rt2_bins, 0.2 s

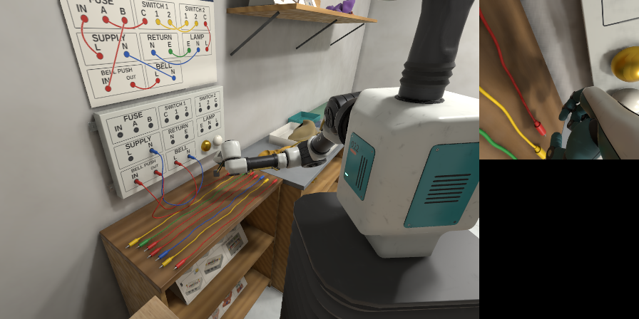R 335 -599 845, -37 -47 -80, 76 -65 3, 10, tips 18 29 107, 18 65 108, 7 43 74, -10 40 66, -21 39 59. Base. Camera 320 383 1404, -4 -88 -47, -100 4 0

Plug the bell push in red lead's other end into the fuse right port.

0 128 128 127 128 128 128 230 128 128 128 128 128 128 128 128 128 128 128 128 128 128 128 128 128 128
